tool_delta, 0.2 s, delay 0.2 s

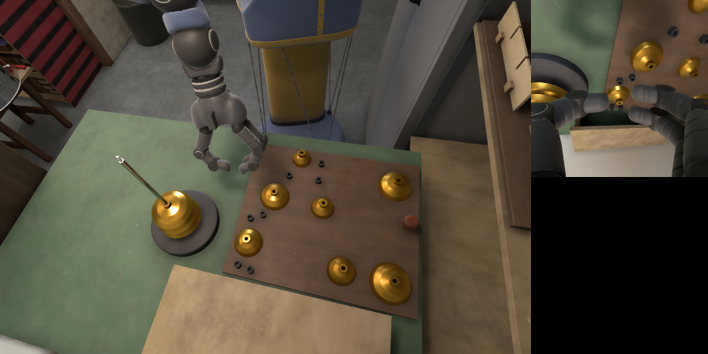R -124 556 322, 12 89 -44, 99 -16 -6, 25, tips 0 -25 158, 15 23 160, -15 23 160. Base. Camera 1624, -9 88 47, 99 10 0

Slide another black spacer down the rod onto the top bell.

R540580526501500503500t500500500i500501500m500500500 B500500500
